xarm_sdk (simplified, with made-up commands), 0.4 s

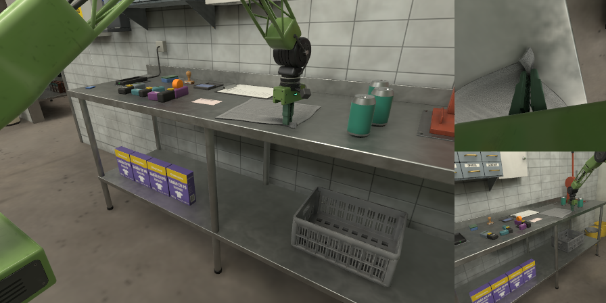R 936 -222 881, -1 0 -100, -97 26 1, 5. Camera 81 -566 1210, 74 52 -42, 56 -83 -3
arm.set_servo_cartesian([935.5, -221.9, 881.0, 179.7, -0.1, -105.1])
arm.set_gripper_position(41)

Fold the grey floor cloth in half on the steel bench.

arm.set_servo_cartesian([973.4, -223.5, 935.8, 179.7, -0.1, -99.0])
arm.set_gripper_position(0)
